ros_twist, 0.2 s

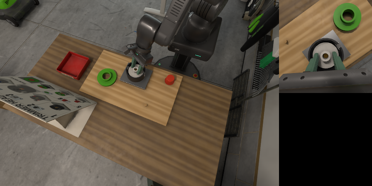R 429 -228 92, 28 -17 -94, -52 -85 0, 39. Camera 736 -64 676, -31 -16 -94, -37 93 -3

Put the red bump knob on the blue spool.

twist: {linear: {x: 0.001, y: 0.007, z: 0.066}, angular: {x: 0.01, y: 0.01, z: 0.00}}
gripper: {position: 0.058}
